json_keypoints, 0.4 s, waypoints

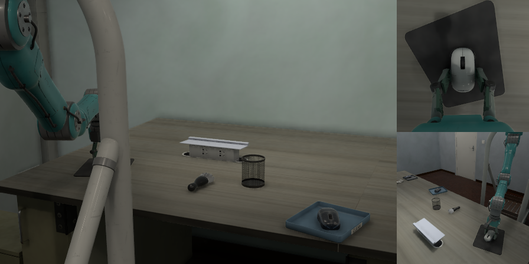R 1042 202 28, 12 -1 -99, 0 -100 1, 55. Camera -604 -766 588, 91 33 -24, 34 -94 -2
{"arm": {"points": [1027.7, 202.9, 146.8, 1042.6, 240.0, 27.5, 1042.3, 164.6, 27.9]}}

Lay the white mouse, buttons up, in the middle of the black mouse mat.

{"arm": {"points": [1027.3, 204.0, 141.4, 1042.3, 254.7, 22.1, 1042.1, 152.1, 22.6]}}
